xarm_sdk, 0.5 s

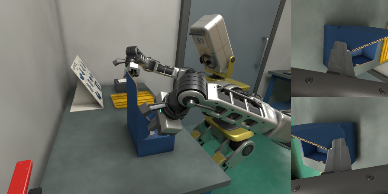R 498 -83 979, 22 56 -79, 13 -83 -55, 0. L 503 280 979, 21 -57 -79, -16 -82 55, 0. Base. Camera 661 690 1269, -29 -87 -39, -95 30 3
right.set_servo_cartesian([498.0, -83.0, 978.6, -145.4, -15.0, -1.0])
right.set_gripper_position(0)
left.set_servo_cartesian([503.1, 280.2, 978.8, 145.2, -15.1, -0.6])
left.set_gripper_position(0)
base.move(0.0, 0.0, 0.0)

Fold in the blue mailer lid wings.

right.set_servo_cartesian([457.7, -33.9, 978.8, -145.0, -14.9, -0.8])
left.set_servo_cartesian([460.9, 232.3, 979.0, 144.9, -15.0, -1.0])
base.move(-0.1, -0.1, 0.0)
